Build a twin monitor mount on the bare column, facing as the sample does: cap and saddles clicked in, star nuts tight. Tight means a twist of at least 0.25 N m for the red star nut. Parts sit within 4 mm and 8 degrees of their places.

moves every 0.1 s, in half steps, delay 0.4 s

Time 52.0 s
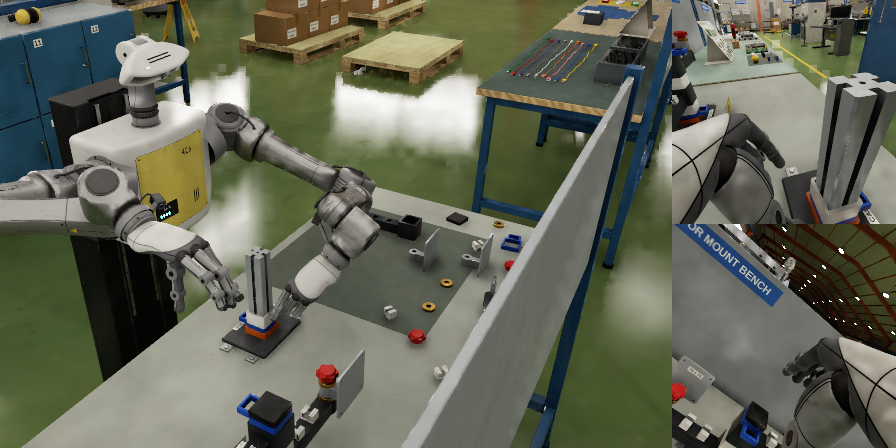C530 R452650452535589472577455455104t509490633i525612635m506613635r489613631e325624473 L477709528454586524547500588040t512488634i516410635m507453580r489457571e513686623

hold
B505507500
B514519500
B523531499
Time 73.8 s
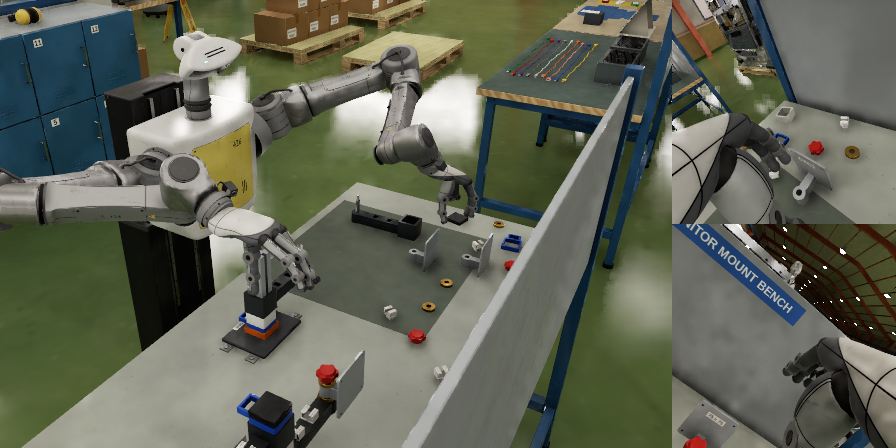C530 R481649464535589472577455455104t509490633i525612635m506613635r489613631e354624485 L585693603513597480418499443061t512488634i525410636m507410636r489457572e546624686

L599520543494470490500e511526480
L597522543494470490500e512530474
L597530543494470488500e514536466
L597534543494470488500e516544458
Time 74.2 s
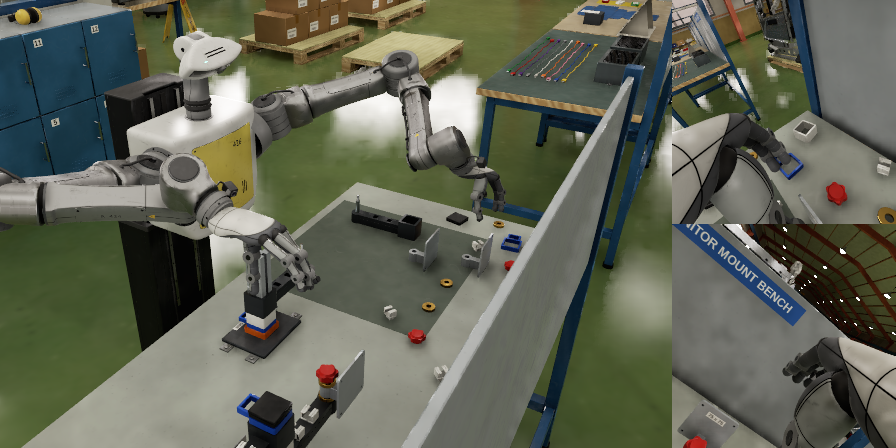C530 R481649464535589472577455455104t509490633i525612635m506613635r489613631e353624485 L608696614523595479433499425061t512488634i525410636m507410636r489457572e547629687

L594542538494472488500e516552450
L588550537496474489500e516560440
L575558532498478489500e512564439
L558562524498482489500
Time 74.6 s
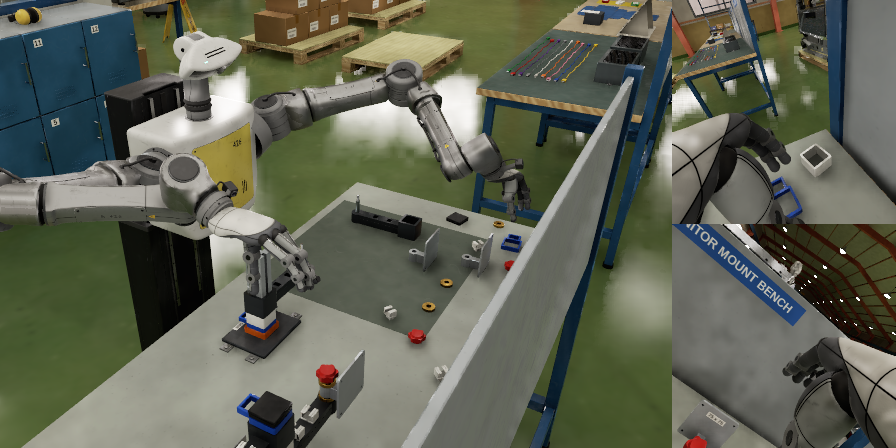C530 R481649464535589472577455455104t509490633i525612635m506613635r489613631e353624485 L630702624533592481452499412061t512488634i525410636m507410636r489457572e550636681

L538560513497488493500
L518552504499494496500
L504530499
hold
